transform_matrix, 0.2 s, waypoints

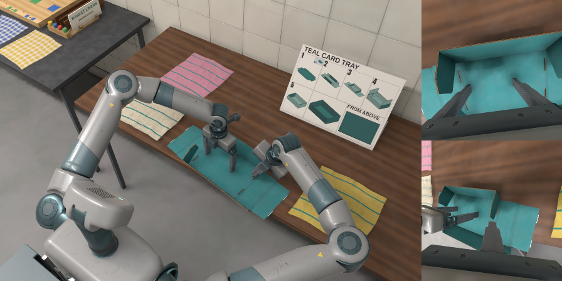R 616 -122 94, 6 41 -91, -12 -90 -41, 0. L 636 52 15, 0 0 -100, -13 -99 0, 120. Base. Camera -120 -497 1257, 51 39 -77, 58 -81 -4
right matrix: 0.991 -0.117 0.064 0.616 -0.133 -0.905 0.405 -0.122 0.011 -0.410 -0.912 0.094; gripper: 0.000
left matrix: 0.991 -0.133 0.004 0.636 -0.133 -0.991 -0.001 0.052 0.004 0.000 -1.000 0.015; gripper: 0.120
base: 0.000 0.000 0.000

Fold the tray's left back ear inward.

right matrix: 0.989 -0.092 0.120 0.563 -0.132 -0.909 0.396 -0.132 0.073 -0.408 -0.910 0.101
left matrix: 0.991 -0.133 0.001 0.636 -0.133 -0.991 0.000 0.053 0.001 0.000 -1.000 0.006
